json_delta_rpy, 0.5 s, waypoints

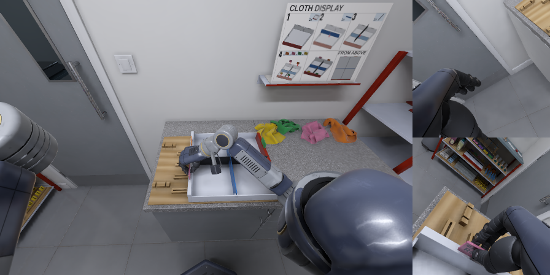R 451 -130 112, 9 5 -99, 47 88 9, 0, tips 14 40 124, 23 52 126, 4 54 125, -10 43 56, -22 41 51. L 357 383 264, 0 0 -100, -94 34 0, 96, tips 15 12 123, 21 -106 124, 4 -106 125, -13 -107 122, -28 -104 102. Base. Head -26 44. Camera 107 -37 645, 64 -32 -70, -44 -90 0

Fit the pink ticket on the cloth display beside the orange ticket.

{"right": {"position": {"x": 2.2, "y": -1.1, "z": -6.0}, "rotation": {"roll": 1.4, "pitch": 3.0, "yaw": 0.2}, "thumb": {"thumb_x": 7.3, "thumb_y": 36.1, "thumb_z": -20.0}, "index": {"index_x": -5.3, "index_y": -21.1, "index_z": -10.8}, "middle": {"middle_x": 0.4, "middle_y": -16.2, "middle_z": -10.1}, "ring": {"ring_x": -0.4, "ring_y": -0.5, "ring_z": 0.5}, "little": {"little_x": 0.8, "little_y": -0.8, "little_z": 0.7}}, "left": {"position": {"x": 0.0, "y": 0.1, "z": 0.0}}, "base": {"forward": -0.1, "left": 0.1, "turn_left": 0.0}}
